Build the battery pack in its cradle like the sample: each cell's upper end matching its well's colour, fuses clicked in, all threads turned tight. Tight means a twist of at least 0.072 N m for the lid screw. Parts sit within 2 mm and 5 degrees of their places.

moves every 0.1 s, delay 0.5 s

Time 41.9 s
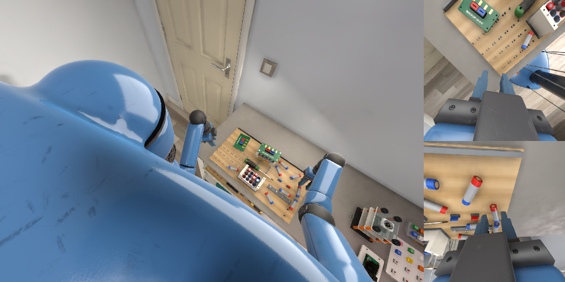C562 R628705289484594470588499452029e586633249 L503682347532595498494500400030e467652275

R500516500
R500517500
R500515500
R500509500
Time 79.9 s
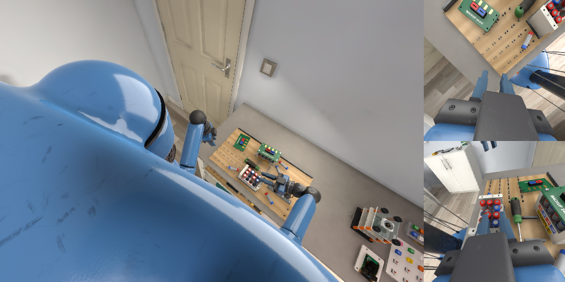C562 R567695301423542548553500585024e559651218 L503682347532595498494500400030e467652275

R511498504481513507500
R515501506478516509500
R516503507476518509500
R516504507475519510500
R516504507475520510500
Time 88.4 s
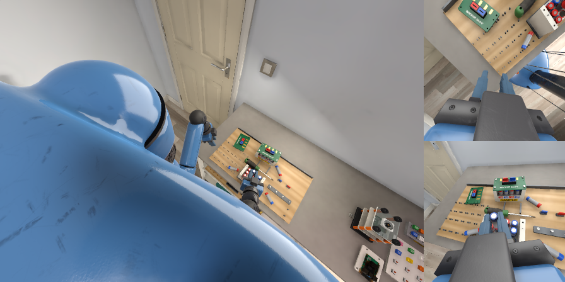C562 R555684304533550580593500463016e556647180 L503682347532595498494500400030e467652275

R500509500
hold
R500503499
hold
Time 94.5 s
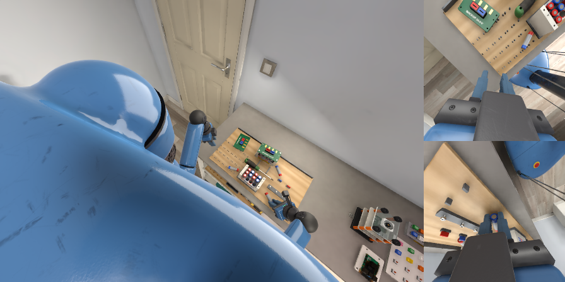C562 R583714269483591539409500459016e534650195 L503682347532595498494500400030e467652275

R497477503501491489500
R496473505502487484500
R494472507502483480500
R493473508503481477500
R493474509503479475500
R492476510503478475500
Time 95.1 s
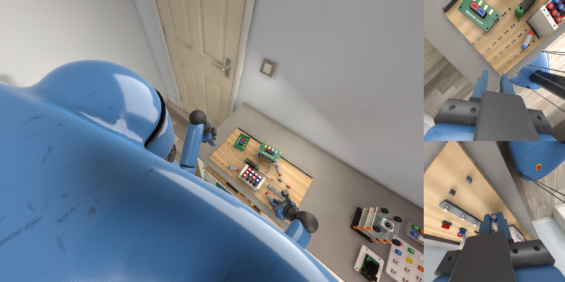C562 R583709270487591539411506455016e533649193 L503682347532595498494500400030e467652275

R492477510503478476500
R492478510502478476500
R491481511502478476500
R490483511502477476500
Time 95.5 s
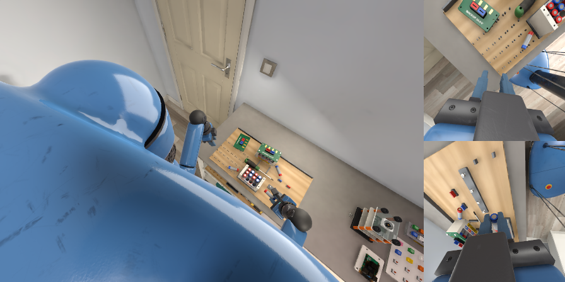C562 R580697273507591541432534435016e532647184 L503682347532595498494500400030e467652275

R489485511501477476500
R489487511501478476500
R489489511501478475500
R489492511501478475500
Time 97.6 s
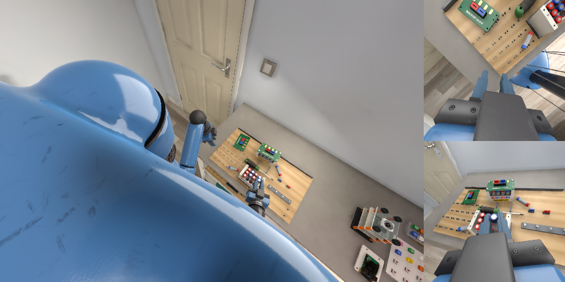C562 R560683293533542584593500463016e558642167 L503682347532595498494500400030e467652275

R500515500
R500509500
R500504500
hold
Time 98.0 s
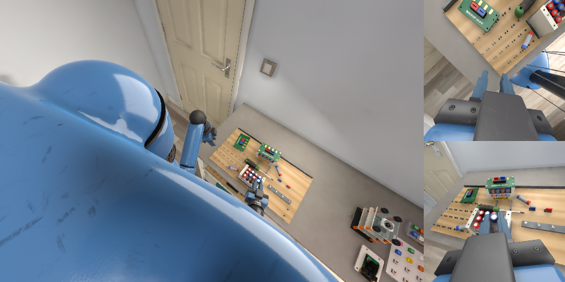C562 R560687293533542584593500463016e558642168 L503682347532595498494500400030e467652275

hold
hold
R499503499
R499506499500500500510
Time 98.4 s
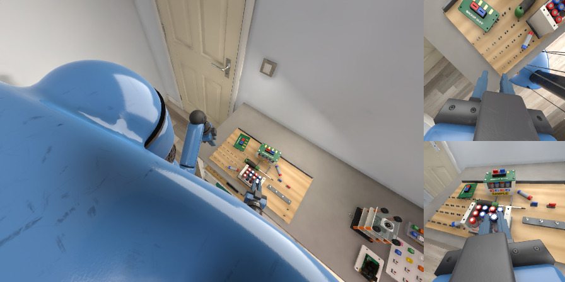C562 R560693293533543584593499464016e557643169 L503682347532595498494500400030e467652275

R500504500500500500508
R500501500500501500500
hold
hold
hold
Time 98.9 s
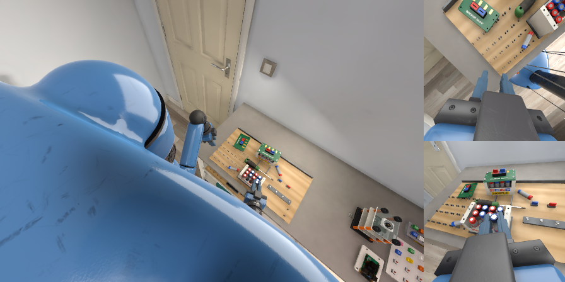C562 R560694293533543584593500464016e557643169 L503682347532595498494500400030e467652275

hold
hold
hold
hold
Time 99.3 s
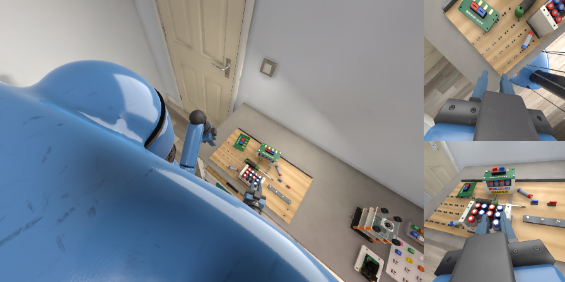C562 R560695293534543584593499463024e557643170 L503682347532595498494500400030e467652275

R503496501501503503500
R506492502502506508505
R511491503502511514500
R515493504503516519500
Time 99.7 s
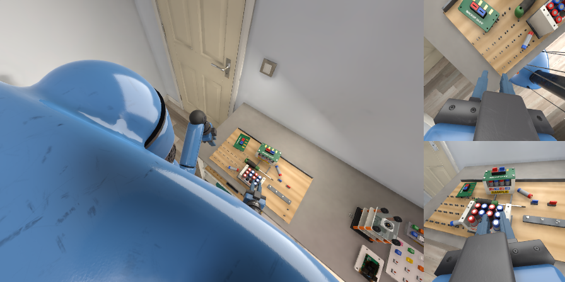C562 R560695293534543584593499463024e557643170 L503682347532595498494500400030e467652275

R517495505504519522500
R519497506505521525500
R520499506505522526500
R520500506505522526500
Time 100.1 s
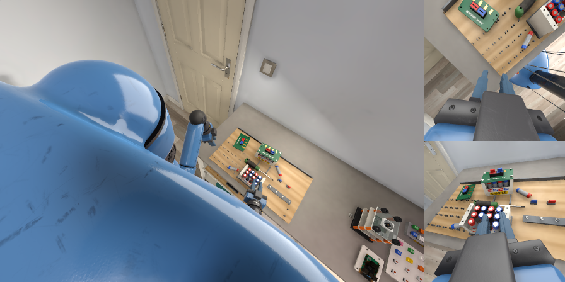C562 R562693293535544583591505459024e556643170 L503682347532595498494500400030e467652275

R520501506505522526500
R519502506505522526500
R519503506505522526500
R519504507506522526500
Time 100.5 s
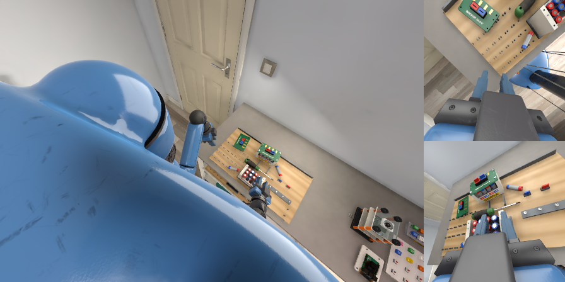C562 R569691295541552575569536438029e552645173 L503682347532595498494500400030e467652275

R519505507506522526500
R519506507505521526500
R519507507505520527500
R519508508505520527500
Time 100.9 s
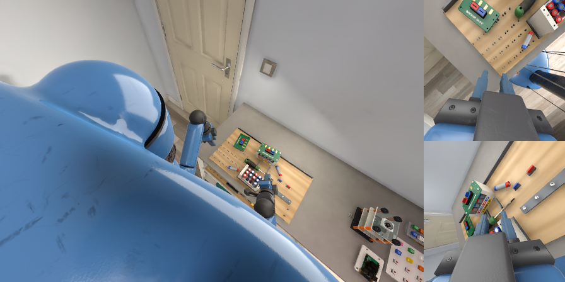C562 R578692298542563565525561425029e546647180 L503682347532595498494500400030e467652275

R518509508504520528500
R518509508503520528500
R518510508503519528500
R517512508503518529500
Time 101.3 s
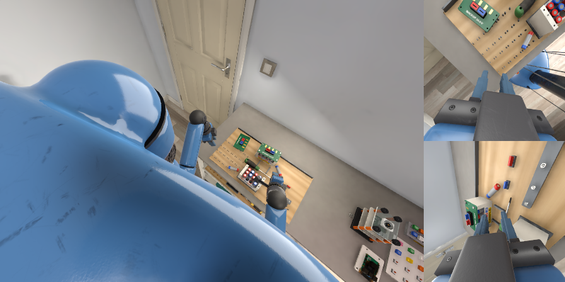C562 R586694301534573559473567431029e544650190 L503682347532595498494500400030e467652275

R516512508502517528500
R515511508501515526500
R512509506500511521500
R508506504500508515500
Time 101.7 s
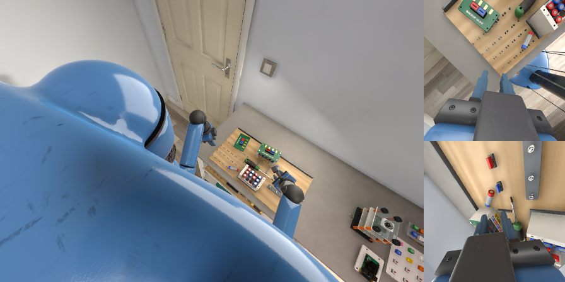C562 R595698305518581555429550451029e546651202 L503682347532595498494500400030e467652275

R504503502500505508500
hold
hold
hold
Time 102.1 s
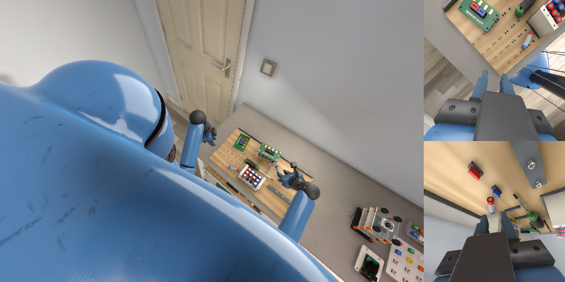C562 R602703308497583556405514474029e553651213 L503682347532595498494500400030e467652275

hold
R500505500
R500511500
R500516500
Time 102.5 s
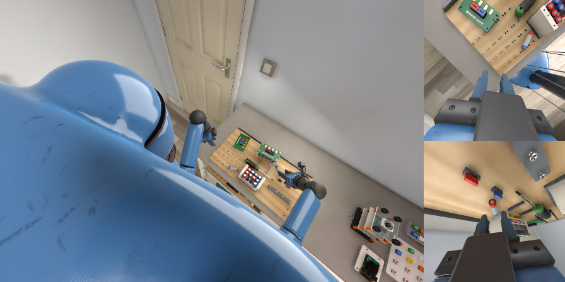C562 R604705309489582557402500482029e557651217 L503682347532595498494500400030e467652275

R500517500
R500513500
R500508500
R500504500
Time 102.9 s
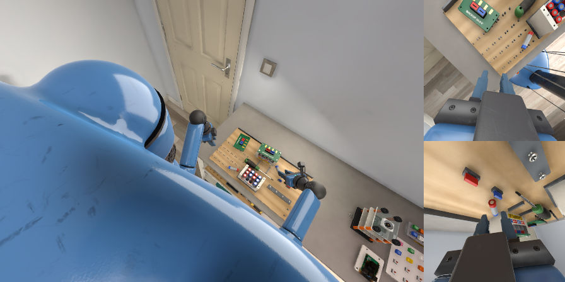C562 R604706309490582557402500482029e557651217 L503682347532595498494500400030e467652275

hold
hold
R500499500500500500470
hold
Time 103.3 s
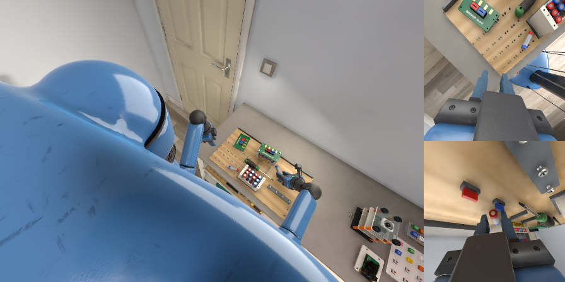C562 R604713309490582557402500482029e558651217 L503682347532595498494500400030e467652275

hold
hold
hold
hold
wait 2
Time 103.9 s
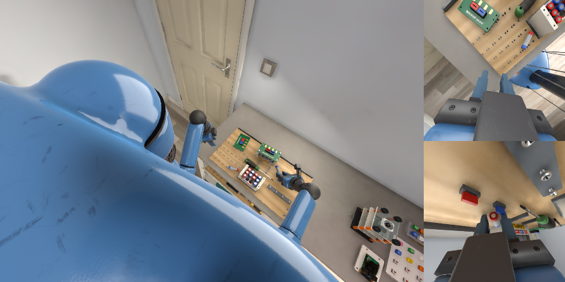C562 R604714310490582557402500482029e558651218 L503682347532595498494500400030e467652275

R500491499
R500480499
R499470500500500499500
R498464499501499498500
R495464498501495494500
R491468497501492488500
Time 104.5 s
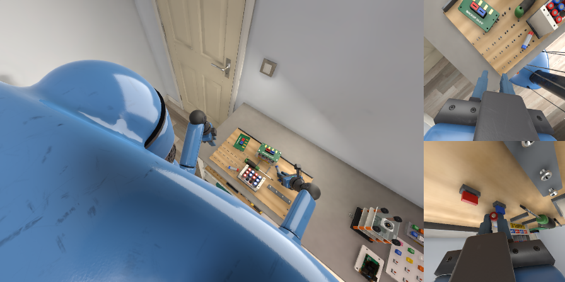C562 R604714310490582557402500482016e558651218 L503682347532595498494500400030e467652275

R487475496501487482500
R483482495500484478500
R481486494500482475500
R480488493500480474500
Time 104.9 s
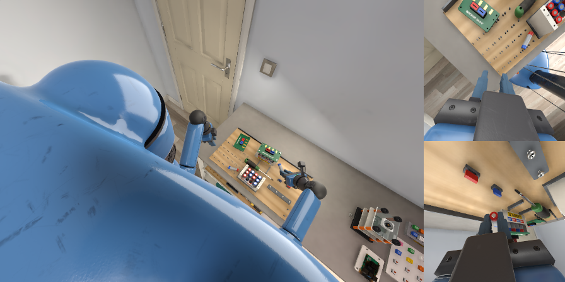C562 R604701309491582557402502481016e556651216 L503682347532595498494500400030e467652275

R480489493499479474500
R480491494498479474500
R480492494497479475500
R479493494497478475500
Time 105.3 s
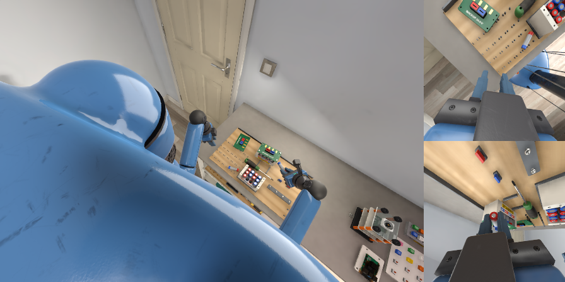C562 R598690307502582557411527464016e551652210 L503682347532595498494500400030e467652275

R479494494496478475500
R479495494496478476500
R480495494496478476500
R480496494495478476500
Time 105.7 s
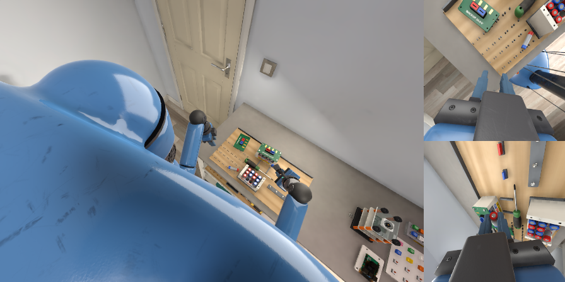C562 R590685305517580558443556440016e545651200 L503682347532595498494500400030e467652275

R480498494495477476500
R479499495495477476500
R479499495495478476500
R480500495495478476500
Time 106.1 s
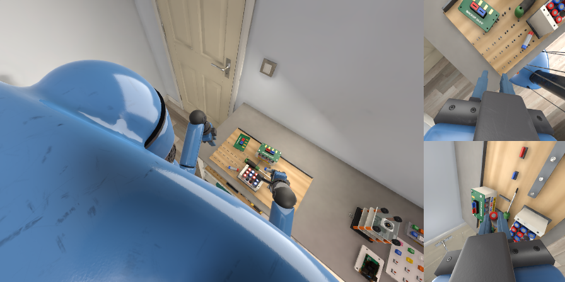C562 R580682302526575561491565424016e544650190 L503682347532595498494500400030e467652275

R480501495495478476500
R480502495496478477500
R481504495496479478500
R483504496496481480500
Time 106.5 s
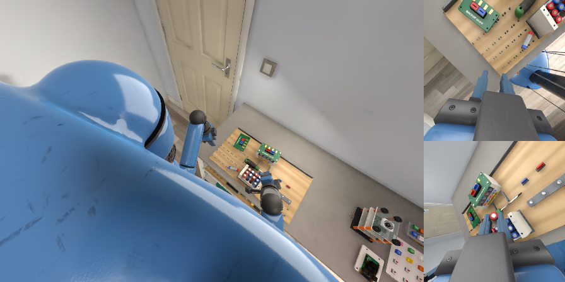C562 R571681299531569566540553425016e547648181 L503682347532595498494500400030e467652275

R487504497497485484500
R491504498498490489500
R495503499499495495500
hold
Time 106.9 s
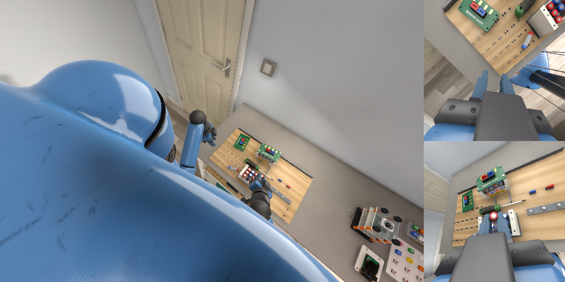C562 R562682297532562572578525443016e552646175 L503682347532595498494500400030e467652275

hold
hold
R500507500
R500515500
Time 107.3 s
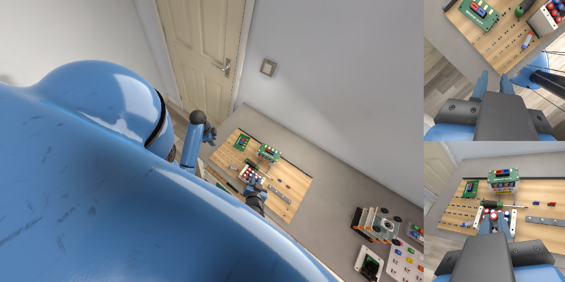C562 R556684296530557576593501462016e557645173 L503682347532595498494500400030e467652275

R500519500
R500519500
R500515500
R500509500
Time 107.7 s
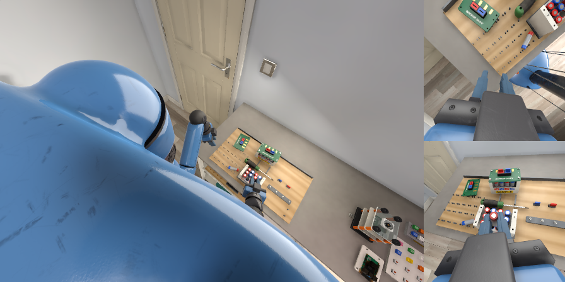C562 R556684296530557576593500464016e557645173 L503682347532595498494500400030e467652275

R500504500
hold
hold
R499502500
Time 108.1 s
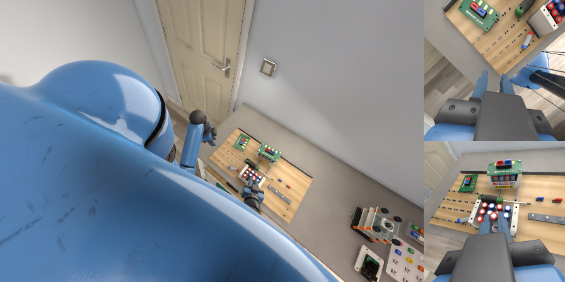C562 R556693296530557576593500463016e557645174 L503682347532595498494500400030e467652275

R499503500500500500510
R500502500500500500508
hold
hold
hold
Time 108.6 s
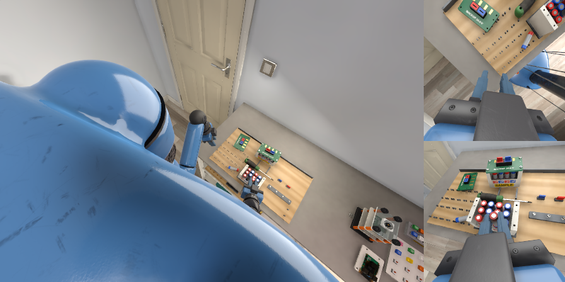C562 R556694296530557576593500463016e556645175 L503682347532595498494500400030e467652275

hold
hold
hold
hold
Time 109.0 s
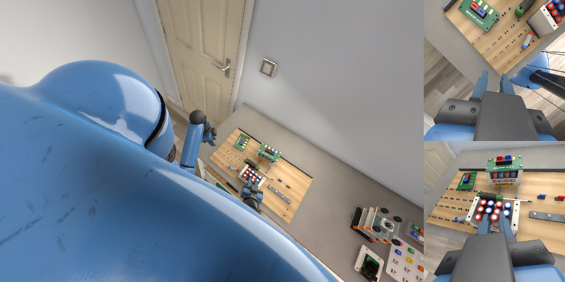C562 R556695296530557576593500463026e557645175 L503682347532595498494500400030e467652275

hold
R506495495496500498500 L502502498498493499500
R515491489491500496505 L505504495495486499500
R526490480484501495500 L507506492491479499500
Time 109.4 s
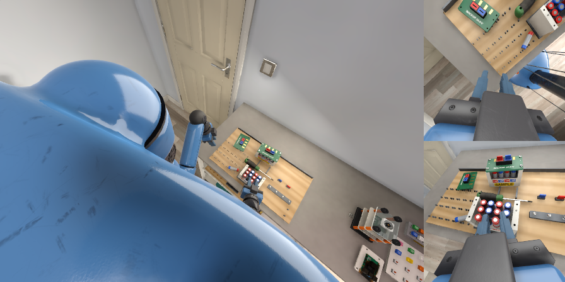C562 R556695296530557576593500463024e557645175 L503682347532595498494500400030e467652275

R536490472479501494500 L509508490489473499500
R543491466475500496500 L510509489488470499500
R545492463474498499500 L510509489487469498500
R543492465477496503500 L510509489487470498500
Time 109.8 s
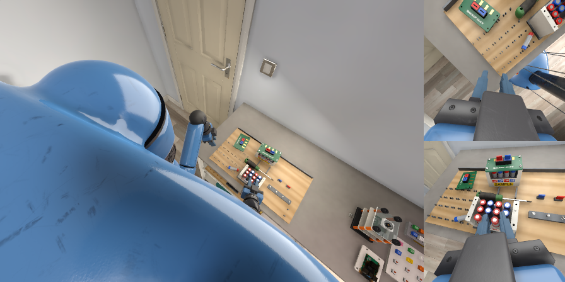C562 R557694295531559575593498463024e556645174 L503682347532595498498499400030e467652274

R540493468481495505500 L509508490488472499500
R538493470485493507500 L509508491488473500500
R536493472489490508500 L508508491488474500500
R535493473492488509500 L508507491488475499500
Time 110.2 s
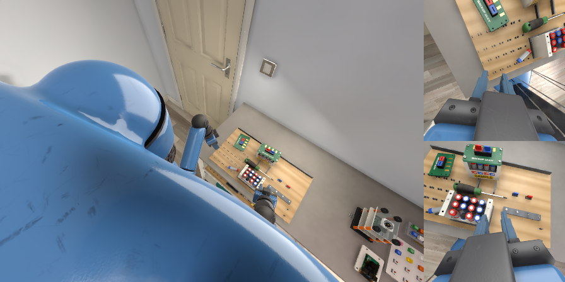C562 R572690284536576555592481466029e547644172 L507686343535594497535484408030e465651271

R536492473495486510500 L509507490487474499500
R537492473498483510500 L510508489485471500500
R532493477500483509500 L511509488484469501500
R524494482501485507500 L511510488484469501500
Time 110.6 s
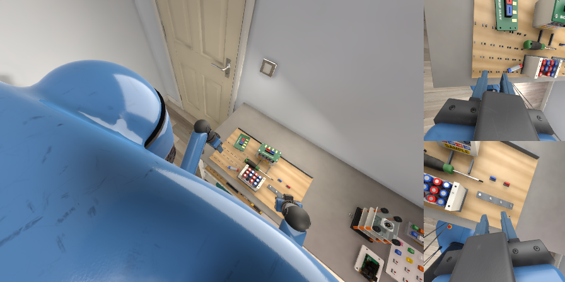C562 R589687269525591533596480481029e533647182 L511690338538592495570468437030e464651267

R513497490501491504500 L510510488484469501500
R504499496 L510509488483469501500
L510509488483469501500
L510509489482469501500
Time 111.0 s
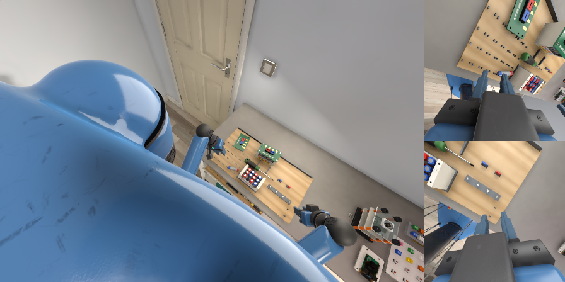C562 R605683257505595530600494504029e536651200 L515693334541591492588458478030e462650265

L510509488482470502500
L510509488482470503500
L510509489483471503500
L509508490484473503500
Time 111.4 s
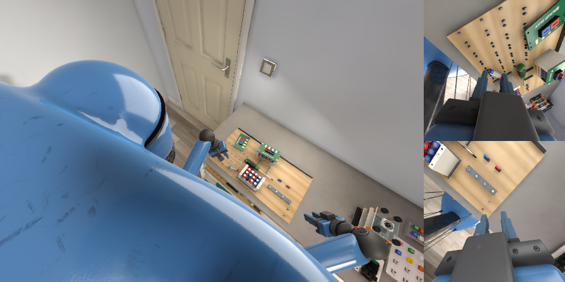C562 R611682252493595532598501518029e544652206 L520698329543590490587462531030e460650263

L507507491487478502500
L505505493490484501500
L503502497494491501500
hold
